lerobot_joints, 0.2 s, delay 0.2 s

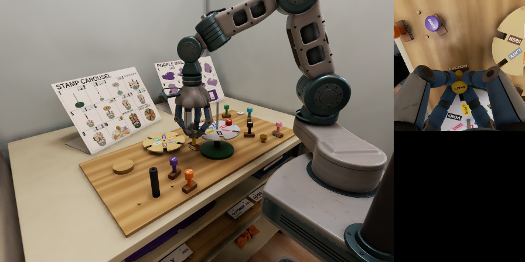R joints 36 -79 16 107 0 56 97, 462 156 130, 0 0 -100, 59 -81 0, 20, tips 0 -19 157, 19 0 158, 0 20 158, -20 0 157. Torso joints 586. Base. Camera -85 543 452, 73 -53 -43, -60 -80 -2
{"j1.pos": 35.7, "j2.pos": -79.1, "j3.pos": 16.3, "j4.pos": 107.0, "j5.pos": 0.0, "j6.pos": 56.4, "j7.pos": 97.4, "grip.pos": 12, "thumb_x.pos": 0.0, "thumb_y.pos": -18.9, "thumb_z.pos": 156.6, "index_x.pos": 18.7, "index_y.pos": 0.0, "index_z.pos": 157.9, "middle_x.pos": 0.0, "middle_y.pos": 20.1, "middle_z.pos": 157.5, "ring_x.pos": -20.1, "ring_y.pos": 0.0, "ring_z.pos": 157.3, "t1.pos": 586.0, "forward.pos": 0.0, "left.pos": 0.0, "turn_left.pos": 0.0}

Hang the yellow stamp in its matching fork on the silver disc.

{"j1.pos": 36.5, "j2.pos": -79.2, "j3.pos": 16.0, "j4.pos": 108.1, "j5.pos": 0.1, "j6.pos": 55.7, "j7.pos": 97.8, "grip.pos": 3, "thumb_x.pos": 0.0, "thumb_y.pos": -8.2, "thumb_z.pos": 151.5, "index_x.pos": -0.3, "index_y.pos": 0.0, "index_z.pos": 147.6, "middle_x.pos": 0.0, "middle_y.pos": 1.8, "middle_z.pos": 148.0, "ring_x.pos": -2.0, "ring_y.pos": 0.0, "ring_z.pos": 148.0, "t1.pos": 586.0, "forward.pos": 0.0, "left.pos": 0.0, "turn_left.pos": 0.0}
